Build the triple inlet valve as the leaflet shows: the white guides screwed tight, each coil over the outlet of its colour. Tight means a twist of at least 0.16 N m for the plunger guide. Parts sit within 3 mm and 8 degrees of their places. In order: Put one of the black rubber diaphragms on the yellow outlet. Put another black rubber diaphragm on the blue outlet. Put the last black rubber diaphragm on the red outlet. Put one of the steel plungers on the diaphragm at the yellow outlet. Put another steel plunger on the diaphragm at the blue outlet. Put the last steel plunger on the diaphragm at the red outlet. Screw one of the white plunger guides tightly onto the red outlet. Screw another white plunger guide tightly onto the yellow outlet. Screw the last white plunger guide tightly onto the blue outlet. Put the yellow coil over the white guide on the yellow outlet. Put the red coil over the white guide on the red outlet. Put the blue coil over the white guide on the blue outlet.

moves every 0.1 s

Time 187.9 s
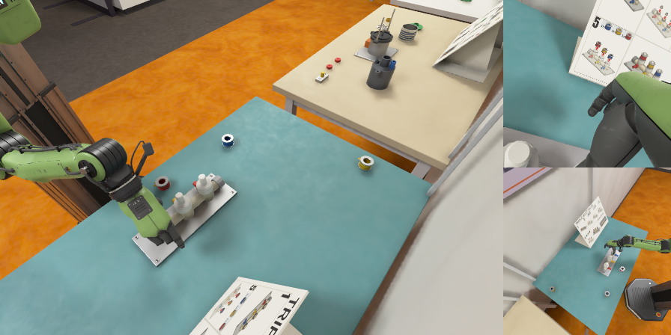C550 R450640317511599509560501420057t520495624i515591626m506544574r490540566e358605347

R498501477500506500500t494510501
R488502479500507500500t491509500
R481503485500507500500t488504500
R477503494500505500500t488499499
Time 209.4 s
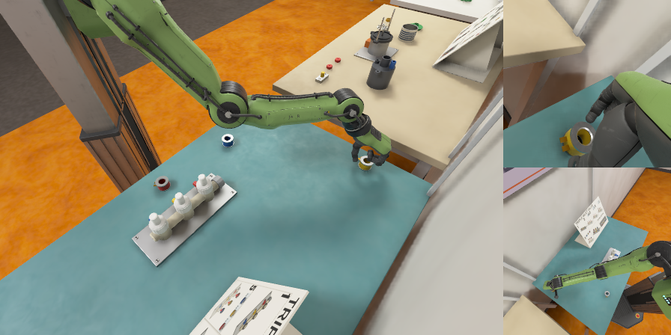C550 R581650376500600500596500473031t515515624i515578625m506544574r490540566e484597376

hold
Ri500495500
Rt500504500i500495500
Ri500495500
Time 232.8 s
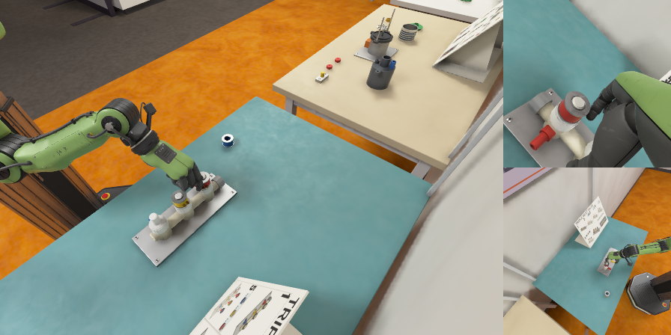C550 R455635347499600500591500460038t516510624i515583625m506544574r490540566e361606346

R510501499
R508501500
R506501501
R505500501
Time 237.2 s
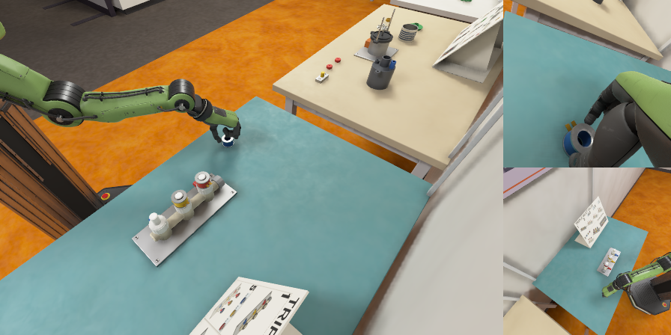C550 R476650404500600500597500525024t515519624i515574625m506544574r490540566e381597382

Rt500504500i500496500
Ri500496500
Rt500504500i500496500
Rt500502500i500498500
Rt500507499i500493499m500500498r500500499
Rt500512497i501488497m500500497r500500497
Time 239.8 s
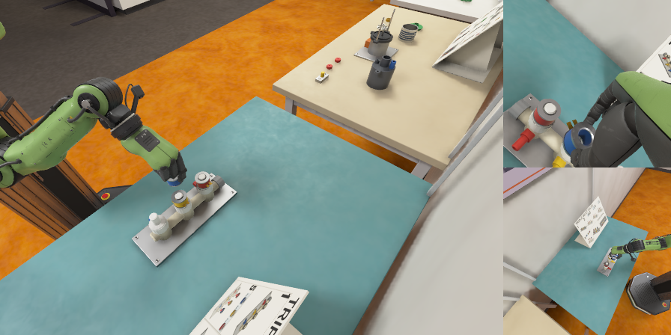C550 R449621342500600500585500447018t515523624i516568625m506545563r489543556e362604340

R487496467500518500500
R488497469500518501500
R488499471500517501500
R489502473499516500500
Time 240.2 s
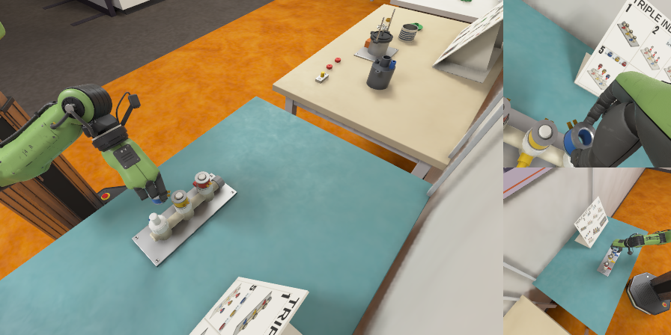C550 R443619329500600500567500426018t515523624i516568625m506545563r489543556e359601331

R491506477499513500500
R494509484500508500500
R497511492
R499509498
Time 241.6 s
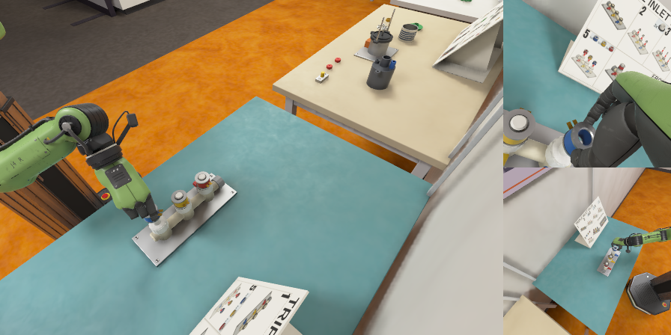C550 R439625322500600498563498422018t515523624i516568625m506545563r489543556e354600326

R500507502500498500500
R500507501
R500506500500499500500
R500506501500498499500
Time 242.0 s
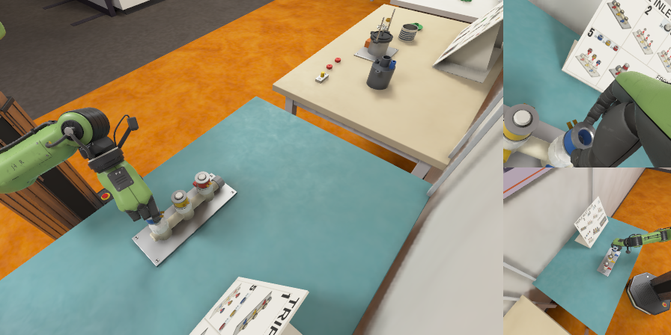C550 R439628323500600497565498424018t515523624i516568625m506545563r489543556e353601327

R500506501
R500507501500499500500
R500507501500499500500
R500507500500499500500
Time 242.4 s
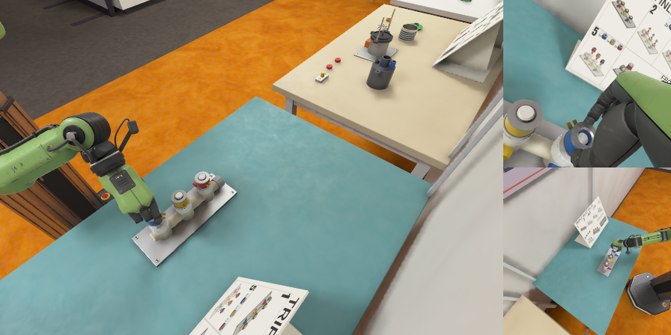C550 R439631323501600498566498425018t515524624i516568625m506545563r489543556e351601327

R500506500500499500500t502514497
R500506501500498500500
R500506501
R500505500500499500500
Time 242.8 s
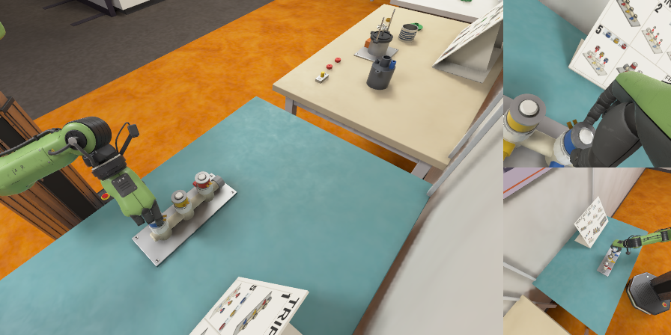C550 R439633323501600498568498427018t516523624i516568625m506545563r489543556e350602327

R500504501
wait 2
R500502500t501512497i501489497
Rt500505499i500495499
R500501500t500499500i500501500
R500500500t500498500i500502500
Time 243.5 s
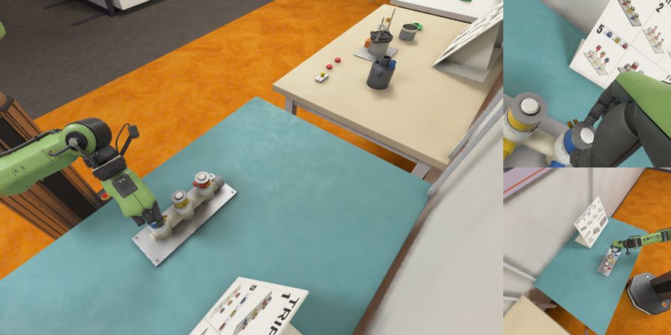C550 R439633323501600497568498427020t516522624i515570625m506545563r489543556e350602327

R500497500501502500500t500497500i500503500
R500494501501504500500t500496500i500503500
R499490507502504501500t500490500i501510500m500499504r500498504
R497489513502501501500t499490500i500510500m500498507r501497506
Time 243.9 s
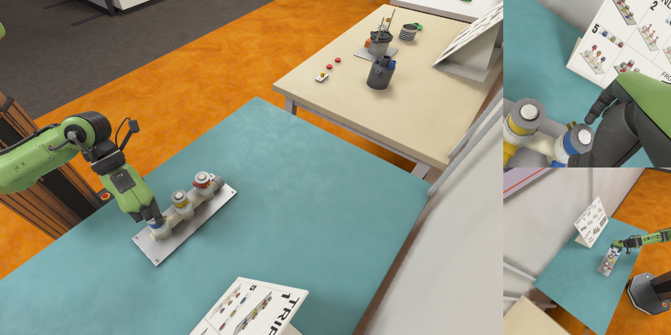C550 R439630325500600500565500424031t516515624i516578625m507544565r490542558e352602328

R495493521501494500500m500499508r501497507
R494498525500489500500m500500506r500499506
R494504522500488500500i500501500m500501504
R496510516500490500500m500501503
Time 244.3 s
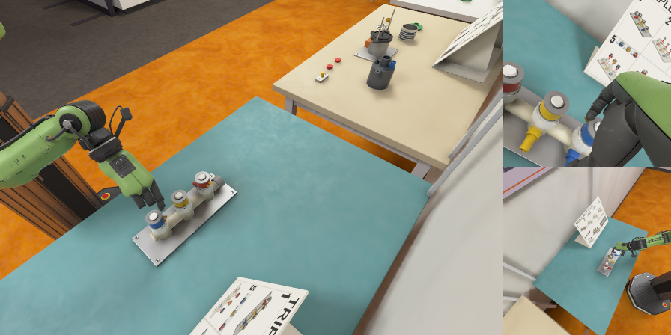C550 R437629334500600500575500434038t515510624i515583625m506543573r490540565e350604331

R499515508500494501500r500500501
R501517501
R505512495500501500500
R508505491500503499500
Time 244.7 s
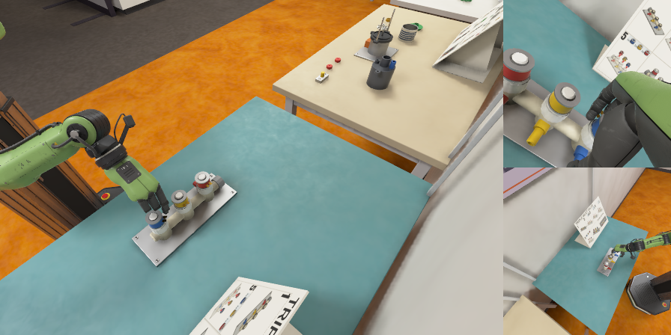C550 R438635333500600500577500436039t515510624i515583625m506544574r490540566e348605332

R509501490500505499500
R506501490500505500500
R503501491500504500500
R501500493500504500500
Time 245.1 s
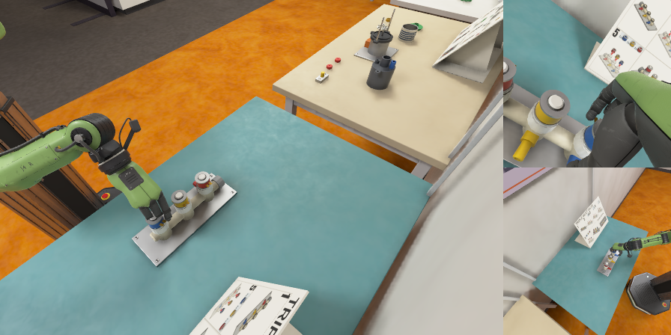C550 R440635329500600500572500431039t515510624i515583625m506544574r490540566e351604331

R500500495
R500501497500502500500
R500502498
hold
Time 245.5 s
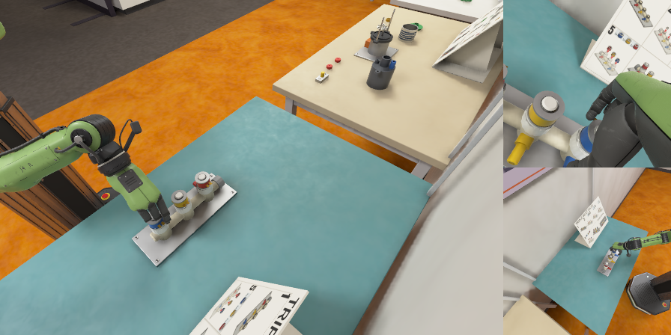C550 R440635328500600500571500429039t515510624i515583625m506544574r490540566e351603330

hold
hold
R501498502t500492500i499509500
R502493503
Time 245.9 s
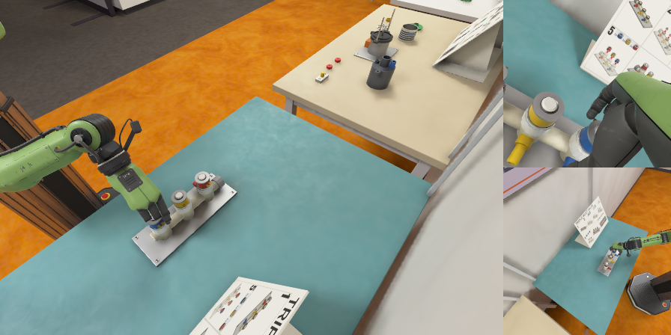C550 R440634328500600500571500429042t515508624i515585625m506544574r490540566e351603330

R502482503500502500500i500506500
R500470502500505500500
R494462506500505500500
R486461513
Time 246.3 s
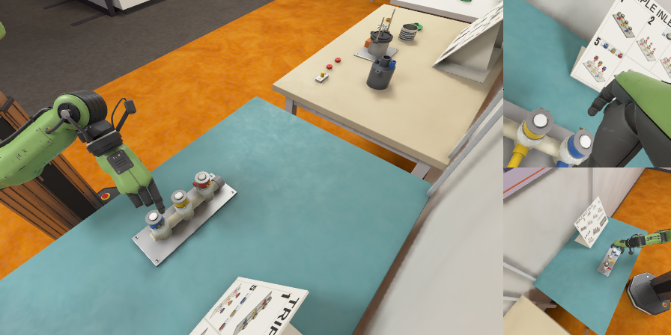C550 R439620330500600500567500425051t515502624i515591625m506544574r490540566e356602330

R480470519500498500500
R477483521500495501500
R481492517500495501500
R488497511500496500500
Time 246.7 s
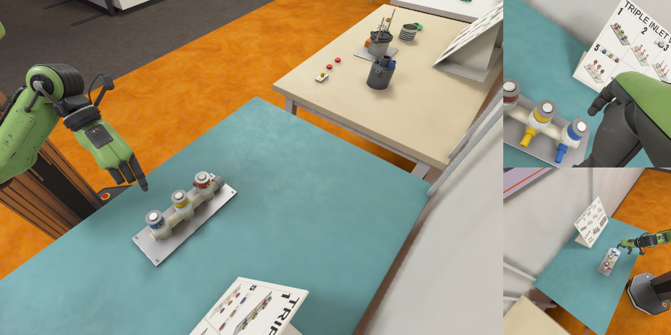C550 R431612338500600500571500430051t515502624i515591625m506544574r490540566e354603331

R495500506
R499502503500499501500
hold
hold
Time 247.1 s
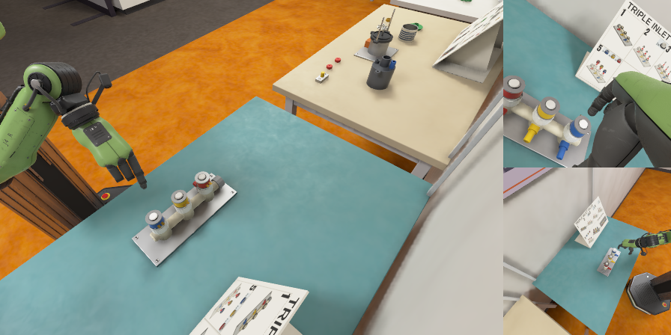C550 R430612339500600500572500431051t515502624i515591625m506544574r490540566e354603331

hold
hold
hold
hold
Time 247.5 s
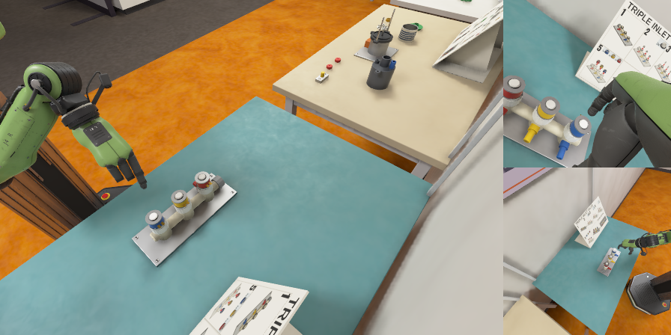C550 R430612339500600500572500431051t515502624i515591625m506544574r490540566e354603331

hold
hold
hold
hold
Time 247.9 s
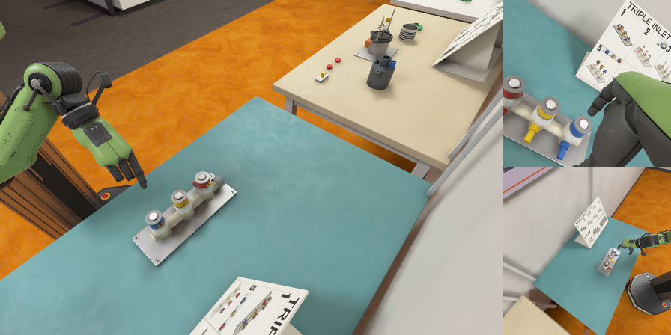C550 R430612339500600500572500431051t515502624i515591625m506544574r490540566e354603331

done
